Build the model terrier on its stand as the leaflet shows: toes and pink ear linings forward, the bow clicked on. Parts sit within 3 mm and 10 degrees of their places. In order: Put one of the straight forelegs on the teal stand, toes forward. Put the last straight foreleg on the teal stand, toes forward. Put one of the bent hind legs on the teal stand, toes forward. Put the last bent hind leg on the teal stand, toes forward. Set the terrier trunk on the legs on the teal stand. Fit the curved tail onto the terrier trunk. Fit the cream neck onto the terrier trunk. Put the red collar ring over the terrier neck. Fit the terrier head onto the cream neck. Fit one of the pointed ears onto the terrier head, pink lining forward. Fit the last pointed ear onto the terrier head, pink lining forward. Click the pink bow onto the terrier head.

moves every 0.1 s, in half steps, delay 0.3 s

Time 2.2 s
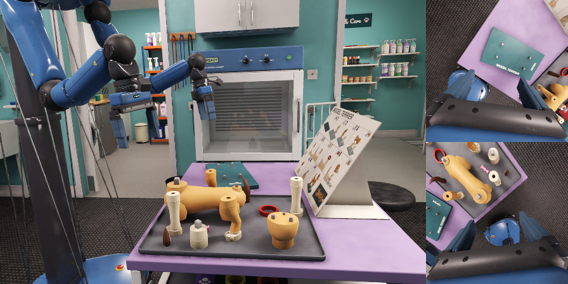C513 R451542436512599501438508422094e380511475 L494545548516599493536488407094e413508582

hold
B501497502
B502490508
B504480516
B507470524
B510461530
B512454536
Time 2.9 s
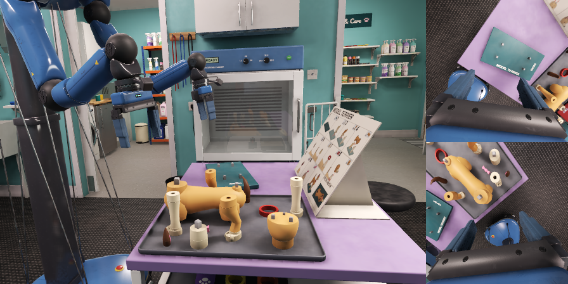C513 R453541435512599501439508421094e381511473 L494545549516599493537488408094e413508581

B514448542
B516443547
B517439550
B517437551
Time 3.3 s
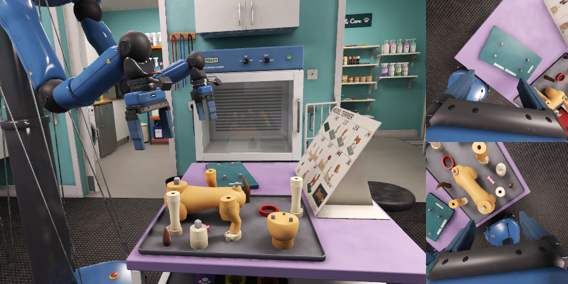C513 R466542427512599503449508414094e391511456 L494545544516599496548488413094e410509567

B517436552
B517437551
B517439549
B516443547
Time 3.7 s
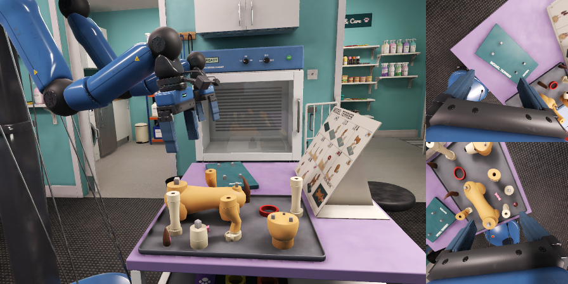C513 R486542419511599504463508408094e407511436 L495545539517599498561488422094e408509549

B514448543
B512454538
B510461531
B507470525
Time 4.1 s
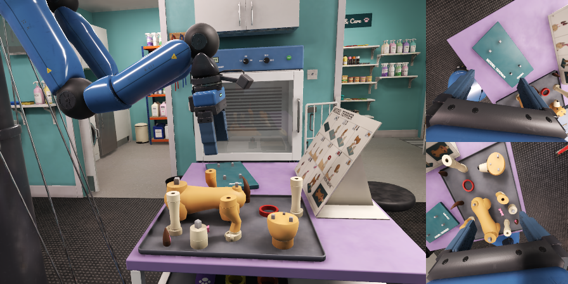C513 R506542414510599506477509403094e425511420 L497545534517599501572488431094e409508532

B504479517
B502488510
hold
R497496505
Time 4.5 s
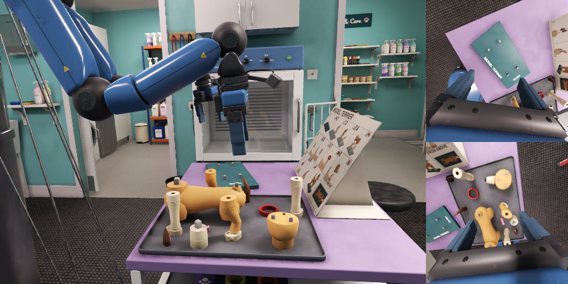C513 R516542413510599507484508402094e434511414 L498545532517599502577488437094e411508524

hold
hold
hold
hold
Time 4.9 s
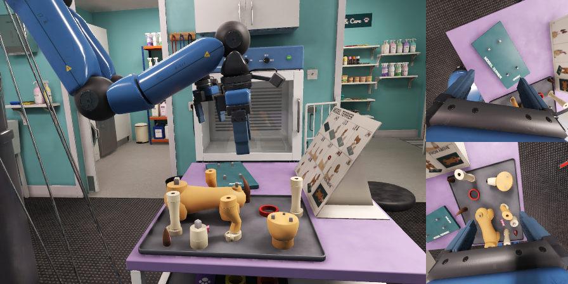C513 R517542414510599507485508401094e436511412 L497545533517599502577488437094e411508522

L500498497
hold
hold
hold
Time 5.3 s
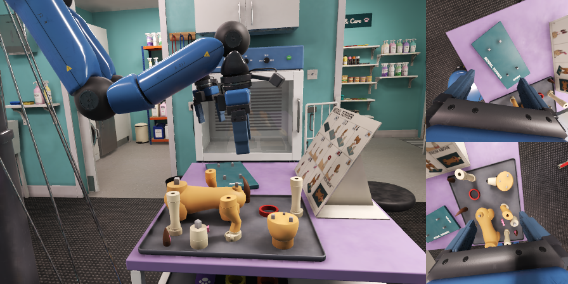C513 R517542413510599507485508401094e436511412 L498545532517599502577488437094e411508522

R472512507498508491500 L498498520512498493500
R446526513495514484500 L499496537523496487500
R439528513494520479500 L496494539527494483500
R443524512491524476460 L496492539531494481500
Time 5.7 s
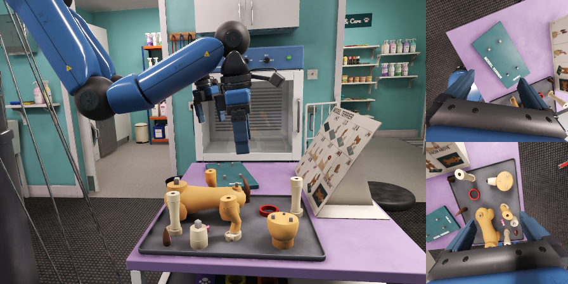C513 R516542414511599507484508402094e436511412 L498545533518598503577488438094e411508522

R445524511490524475460 L496496539532494482500
R448526511488524476460 L499496540533492484500
R449526510487524477500 L500496538533492484500
R449526510487524477500 L500496536533494484500
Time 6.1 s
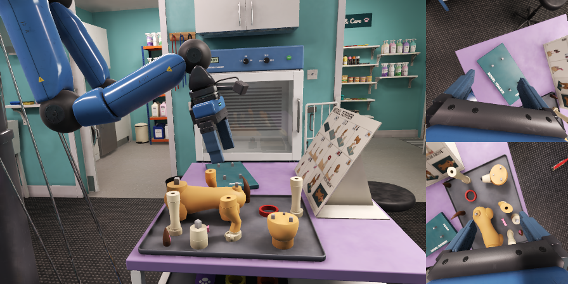C513 R502549417530595496468506406094e409519414 L497544543531591528579492439094e403513520

R448526509487524477466 L499494537533494484500
R445526508485524478500 L497494538531494485500
R444526507484524480500 L495498535527494486500
R445526505482524481500 L495502532521496491500
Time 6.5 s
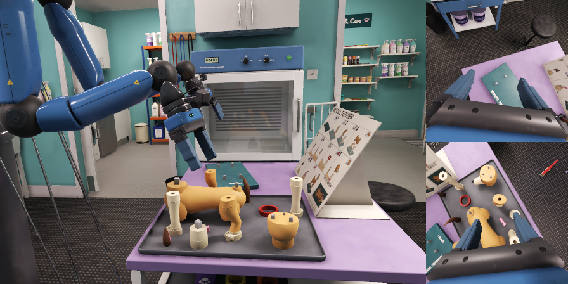C513 R490555419543588480451504413055e389519411 L497543552539577551581497442094e396515518

R447528507482524481500 L499504518512498496500
R449530507483522483500
R457530504487518487500 L500500500
R464530500491512492500
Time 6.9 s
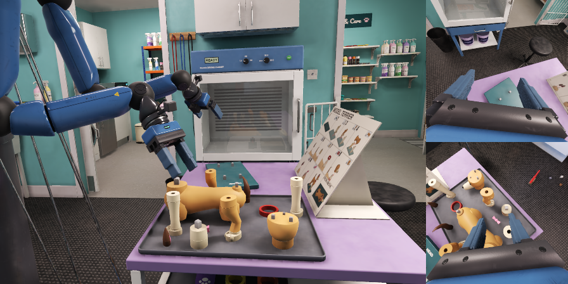C513 R480560421550578462438501421050e381517405 L496542558542565563583500444094e392516518

R480520498
R494506499
hold
hold
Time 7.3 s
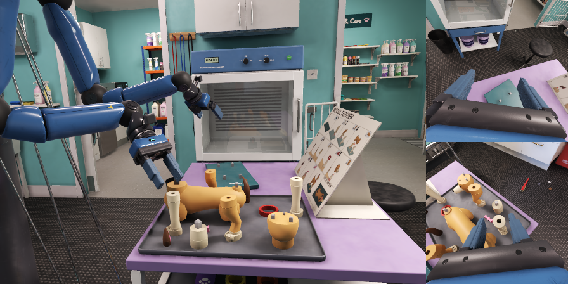C513 R471566421552569450430500429050e381516398 L496543558542565563583500444094e392516518

R508518494
R514536486
R516540485
R513536487
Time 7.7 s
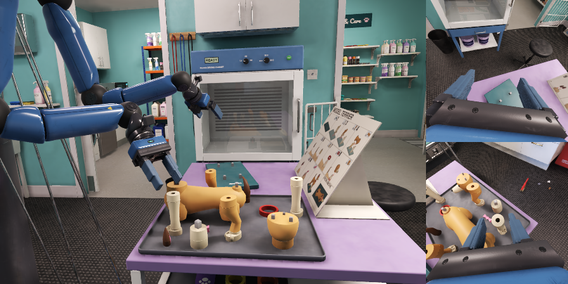C513 R471568421552569450430500429050e381516399 L496543558542565563583500444094e392516518

R510530490
R507522492 L500500500
hold
R502502499
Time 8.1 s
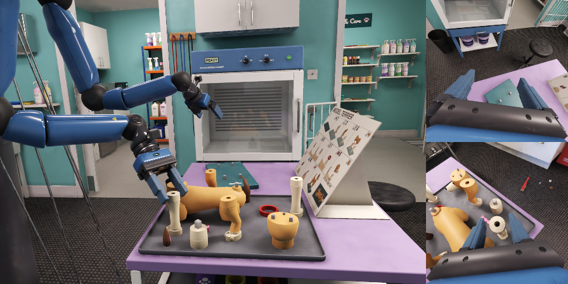C513 R474575418551569450430500429050e381517401 L496543558542565563583500444094e392516518

hold
R500500500500500500460
R498500501500500500460
R498500501500500500460
hold
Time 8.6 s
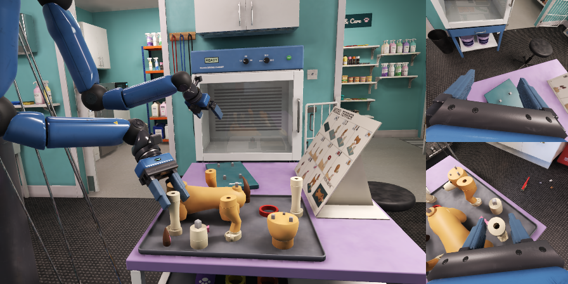C513 R475578417551569450430500429050e382517402 L496543558542565563583500444094e392516518

R500498500500500500460
R500498500500500500468
hold
R500500500
hold
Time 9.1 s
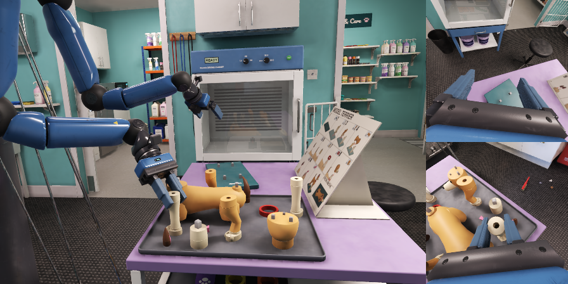C513 R475578417551569450430500429031e382517402 L496543558542565563583500444094e392516518

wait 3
R500474500
R500448500
R501428502503498495500
R504416505504496486500
R510418512504488479500
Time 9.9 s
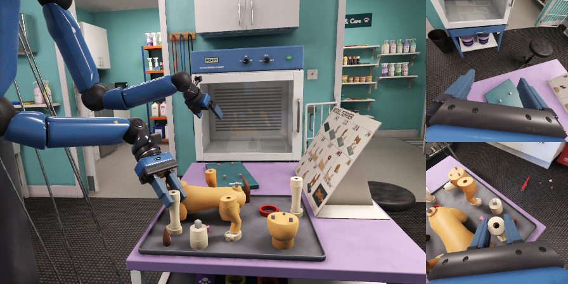C513 R475574418552570450430500429031e381517401 L496543558542565563583500444094e392516518

R516428520503480472500
R520442525502476470500
R523452528499476473500
R524458532497474474500
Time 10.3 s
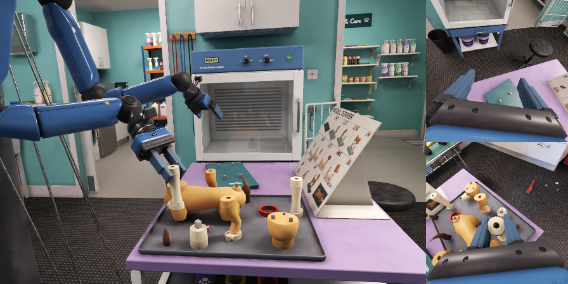C513 R477557420563564456436511424031e376515396 L496543558542565563583500444094e392516518

R524464537497472474500
R524466540497472474500
R525470544496472475500
R527474550494472477500
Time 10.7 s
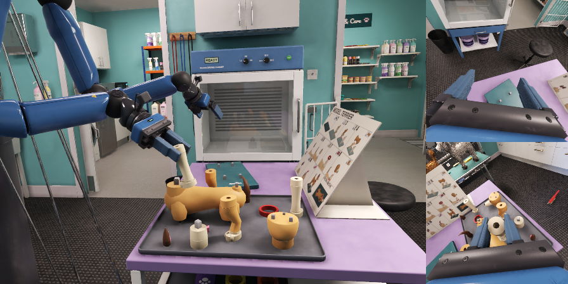C513 R481547425579551467452520415031e374513392 L496543558542565563583500444094e392516518

R530476553495472478500
R531478555495470478500
R531484557492470478500
R530488560491470479500
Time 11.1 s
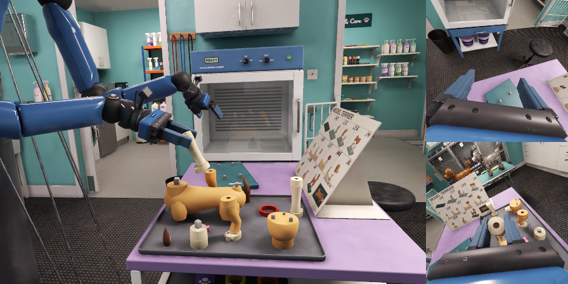C513 R487541435593534484475524406031e373513391 L496543558542565563583500444094e392516518

R532490562492470481500
R531494565492468483500
R533498566489468486500
R531502565487468487500
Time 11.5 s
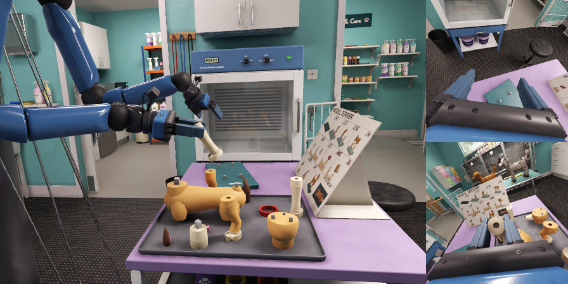C513 R495537449598516507504520402031e376515396 L496543558542565563583500444094e392516518

R531504565487466490500
R530508566487466493500
R529510564485466494500
R527512563483468495500
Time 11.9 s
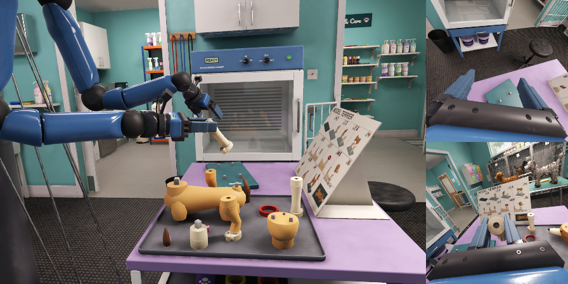C513 R502537464595507530529510405031e382517403 L496543558542565563583500444094e392516518

R529516561483468498500
R528520560483468501500
R525522557481468502500
R523524554480468504500
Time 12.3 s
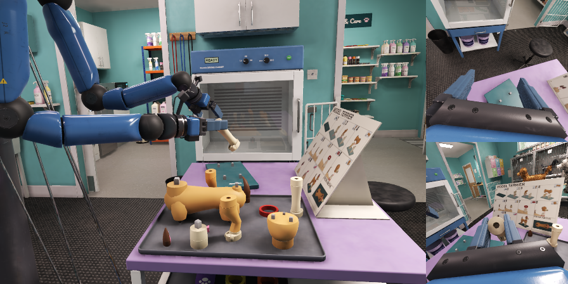C513 R508538476587508550550499413031e389519408 L496543558542565563583500444094e392516518

R521526552479470506500
R520526551478470508500
R520526548476472509500
R518528545478474510500
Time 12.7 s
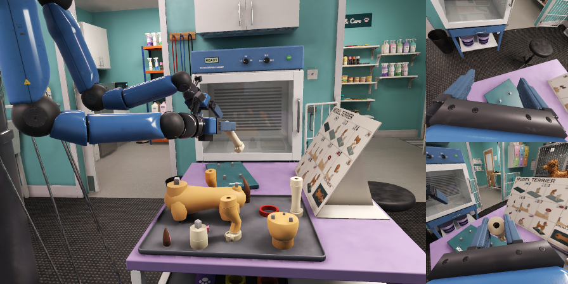C513 R514543489572517567569488429031e401519415 L496543558542565563583500444094e392516518

R515530541477474513500
R514530537476474514500
R515532534477476516500
R514534533477478519500
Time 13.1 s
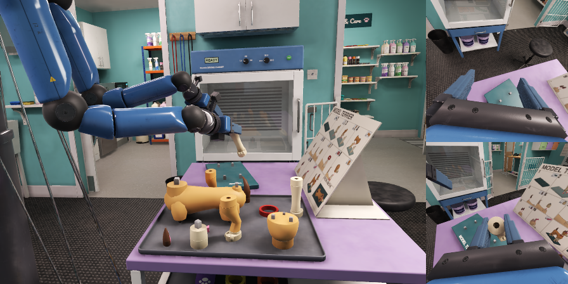C513 R518549500555533577584483448031e415518421 L496543558542565563583500444094e392516518

R512536531477480519500
R509540527478484520500
R506542521480488523500
R504534512485492520500
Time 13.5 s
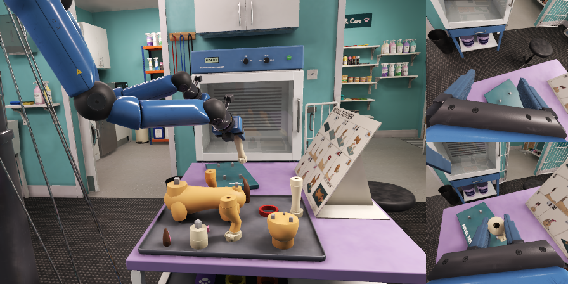C513 R522558509532555577594488470031e434510431 L496543558542565563583500444094e392516518

R501522504490496513500
R497510500
R497502500
hold
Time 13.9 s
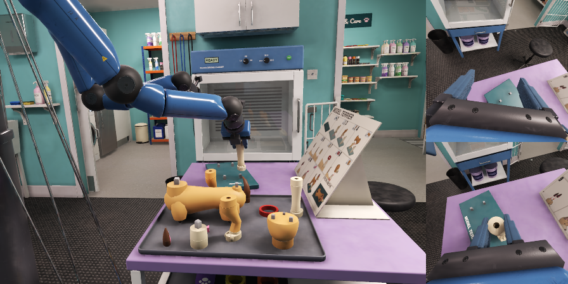C513 R523566513516568571598499479031e446502437 L496543558542565563583500444094e392516518

hold
hold
hold
R500508500
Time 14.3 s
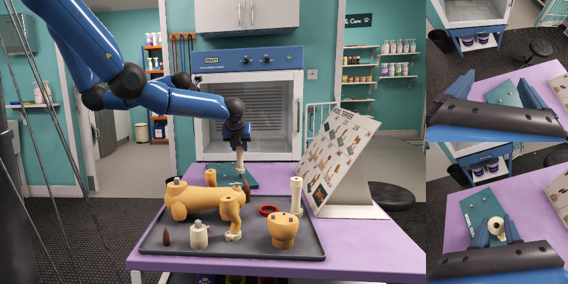C513 R523567513515569570598500479031e446502438 L496543558542565563583500444094e392516518

R502518499501500502500
R502520499
R499518498
hold
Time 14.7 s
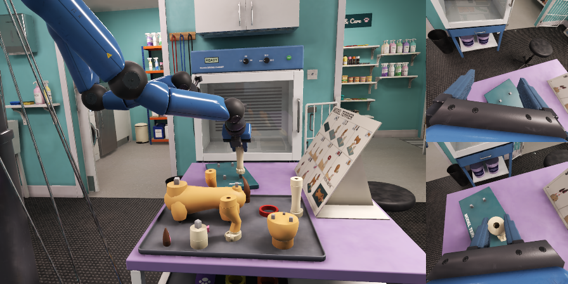C513 R523569513515569571598500479031e446502438 L496543558542565563583500444094e392516518

hold
R500500500
hold
hold
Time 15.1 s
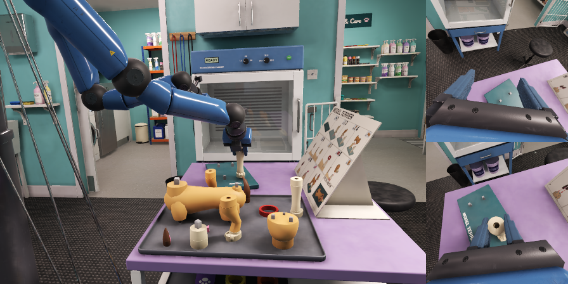C513 R523572513515569571598501479031e448500438 L496543558542565563583500444094e392516518

R500504500
R500510500
R500510500
R500508500500500500513
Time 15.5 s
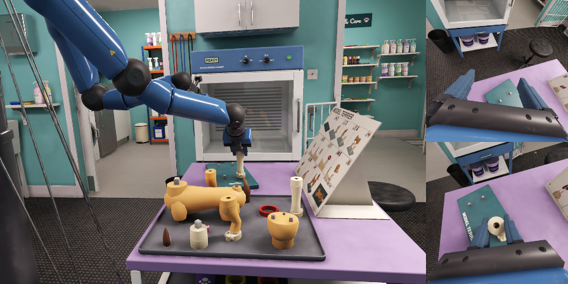C513 R523572513515569571598501479031e449500439 L496543558542565563583500444094e392516518

hold
hold
hold
hold
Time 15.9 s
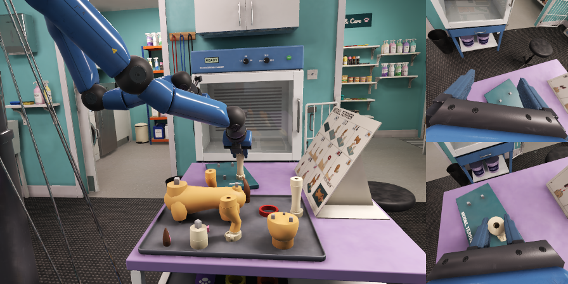C513 R523574513515569571598501479031e450499439 L496543558542565563583500444094e392516518

hold
hold
hold
hold
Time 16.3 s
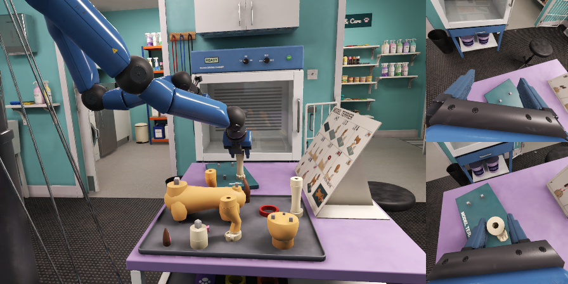C513 R523574513515569571598501479044e450499439 L496543558542565563583500444094e392516518

R497478487 L475478520
R496456473 L450454543500498500500
R500444456500498500500 L435442553500494500500
R509436444500496500500 L430440556502494499500
R521434434502494499500 L431440558502494499500
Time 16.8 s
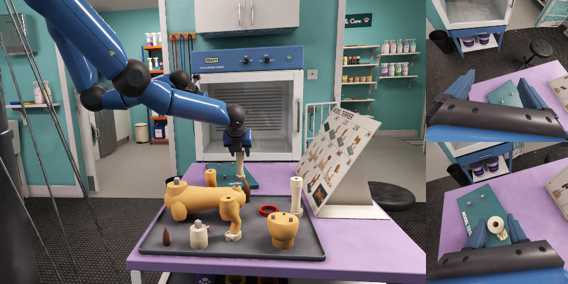C513 R523571511515569571598501479044e448501438 L493540561542565563583500444094e391517518

R529436425502494499500 L431440558500494500500
R534438421503492500500 L434442558500494500500
R537438421503492500500 L434444558501494502500
R537438421503492500500 L430446559501492502500
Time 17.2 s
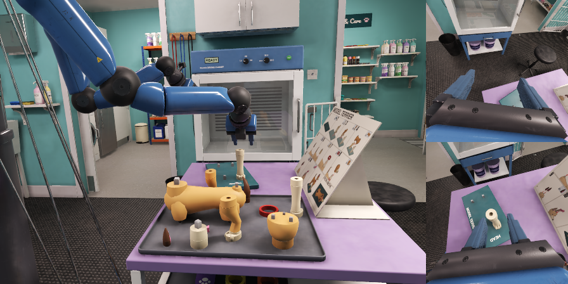C513 R526557498513569572598500482044e444505431 L478526574540564565585500448094e382518520

R533440420503490500507 L431448558
R534440418502490499500 L442462549500496500500
R536442420502492499500 L456478535
R537444419503492500500 L477492519
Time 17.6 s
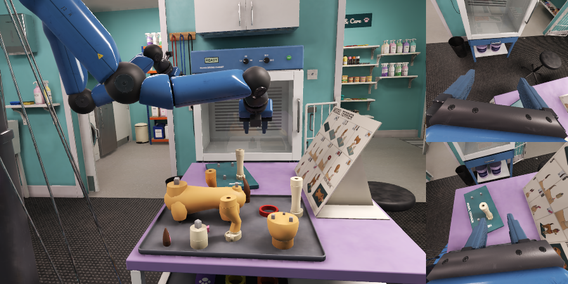C513 R535542478508567574599500489044e451502422 L461513588537565567588500452094e378519522

R537444419503492500500
R539444417503492500500
R539444417501492502500
R537446419500492500500
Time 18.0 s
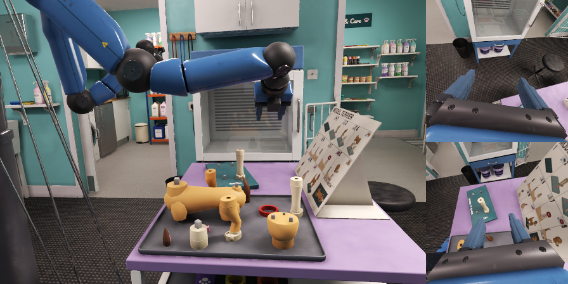C513 R542531462504566575600500494051e458497417 L455510593536565567588500453094e377519522

R535448423502492499500 L498498501500498500500
R533460435
R525474452500498500500 L500500500
R513488474
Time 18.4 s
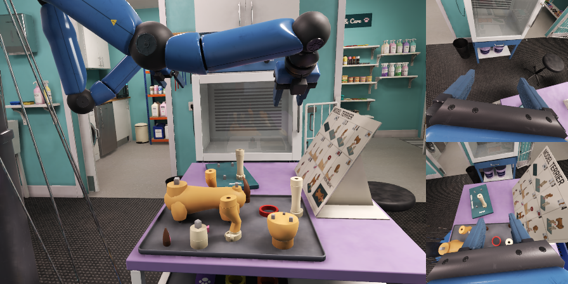C513 R551517442499564577600500501051e472481406 L455510593536565568588500453094e377519522

hold
R500500500
hold
hold
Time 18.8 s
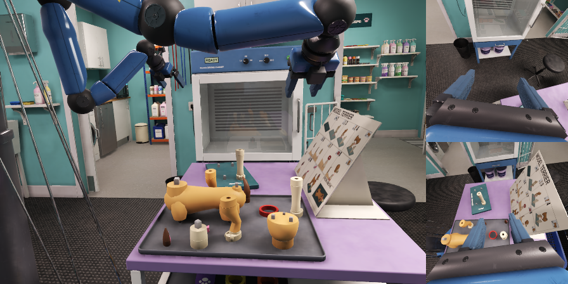C513 R555514435498564577600500502051e476474402 L455510593536564568589500454094e377519522

R500504500 L499504498
R500514500e502512499 L499514498e499516498
R500526500e500528500 L500526500e500530500
R500536500e500538500 L500534500e500538500
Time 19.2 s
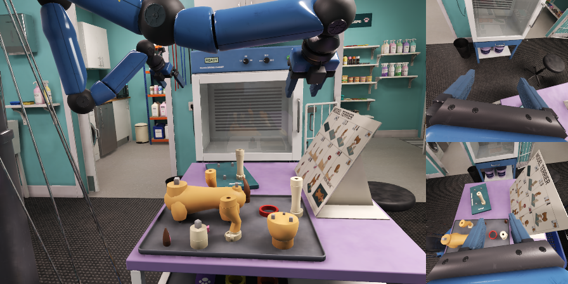C513 R555514435499564576600500502051e476474402 L455511593536565568589500454094e377519522

R500542500e500538500 L500542500e496540498
R500548500e502538499 L500550500e495540497
R500546500e502536499 L500546500e495540497
R500538500e500536500 L500538500e499538498
